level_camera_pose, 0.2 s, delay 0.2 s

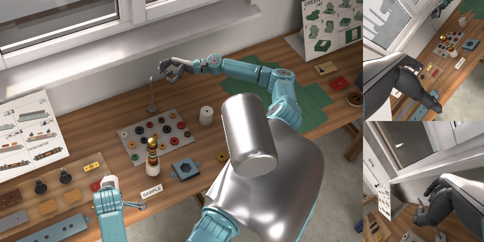R -22 1334 1184, -73 34 -60, -67 -14 73, 18, tips 17 23 107, 17 70 108, 6 43 75. L -151 1200 571, 0 100 0, 24 0 -97, 96, tips 15 12 123, 21 -106 124, 4 -106 125. Base. Camera 1558, 3 81 59, 100 -4 0
R495833546427534440433486573018t500500500i500500500m500500500 L462800393500600500524500403096t500500500i500500500m500500500 B500500500

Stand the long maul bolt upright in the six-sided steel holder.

R496840554422507438437497578017t500501500m500500499 L462801394500600500522500403096
